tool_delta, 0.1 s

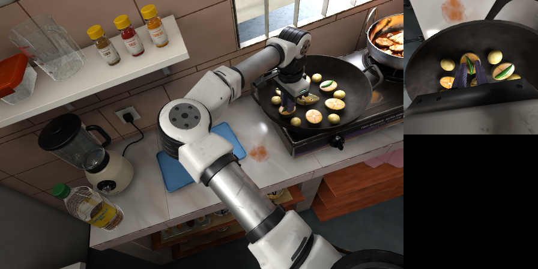R 140 583 506, 0 100 -1, -40 1 92, 20. Base. Camera 1382, -19 78 59, 97 24 0

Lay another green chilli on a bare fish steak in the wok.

R500500500500500500503
